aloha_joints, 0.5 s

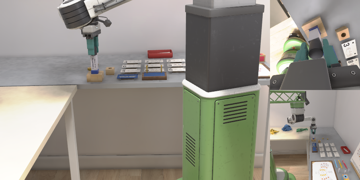R joints -101 72 95 117 -72 -94 -70, 608 232 138, 1 0 -100, 80 -60 1, 37. Torso joints 446. Base. Camera -1013 587 509, 90 -30 -33, -33 -94 -4
[-1.764, 1.262, 1.655, 2.049, -1.258, -1.632, -1.220, 0.39, 0.446, 0.000, 0.000, 0.000]

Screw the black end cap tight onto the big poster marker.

[-1.774, 1.155, 1.581, 2.054, -1.188, -1.749, -2.295, 0.39, 0.447, 0.000, 0.000, 0.000]
